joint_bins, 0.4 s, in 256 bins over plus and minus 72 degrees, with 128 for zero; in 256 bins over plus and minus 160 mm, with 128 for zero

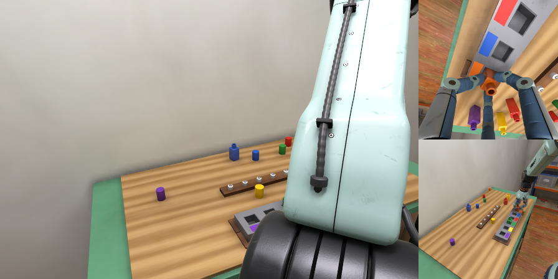R joints 50 41 95 12 38 -57, 368 -421 926, 10 -2 -99, 99 -3 10, 25, tips 0 -16 145, 18 10 146, -21 12 146. Torso joints 316. Base. Camera -115 124 1376, 87 -28 -42, -33 -94 -6

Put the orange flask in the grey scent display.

128 130 128 128 126 128 17 128 128 128 127 129 128 128 128 128 128 128 128 128
